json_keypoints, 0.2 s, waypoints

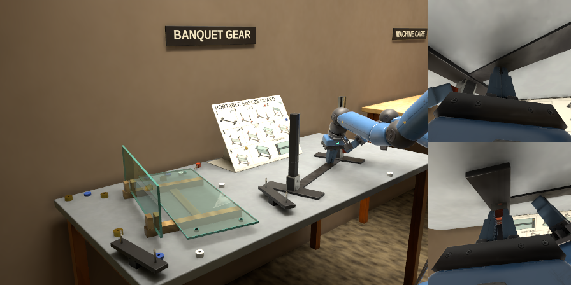R 567 -244 55, 71 2 -71, -3 100 0, 16. L 609 -140 22, 26 -24 -93, 68 73 0, 5. Base. Camera -13 1429 532, 61 -75 -25, -78 -63 -2
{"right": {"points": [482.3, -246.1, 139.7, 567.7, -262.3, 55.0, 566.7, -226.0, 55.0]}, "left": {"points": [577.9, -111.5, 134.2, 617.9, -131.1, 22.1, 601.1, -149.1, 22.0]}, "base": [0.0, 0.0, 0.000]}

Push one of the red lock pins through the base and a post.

{"right": {"points": [485.1, -246.7, 139.1, 570.7, -269.8, 54.4, 569.4, -219.6, 54.2]}, "left": {"points": [579.5, -111.5, 108.9, 618.5, -129.3, -4.1, 599.9, -149.3, -4.0]}, "base": [0.1, 0.0, 0.000]}
